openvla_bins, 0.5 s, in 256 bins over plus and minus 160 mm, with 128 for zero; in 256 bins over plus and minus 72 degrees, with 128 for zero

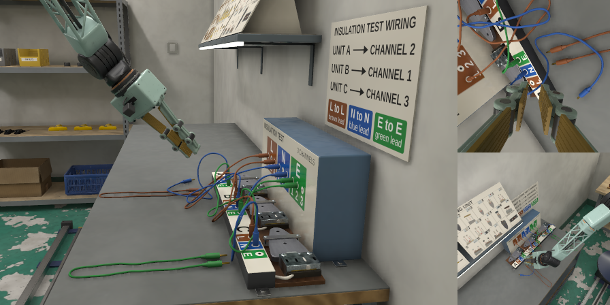R -115 -16 1156, 63 68 37, -72 34 60, 21. Base. Camera 404, 1 -97 -24

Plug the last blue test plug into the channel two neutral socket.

104 131 138 74 58 80 30 128 128 128
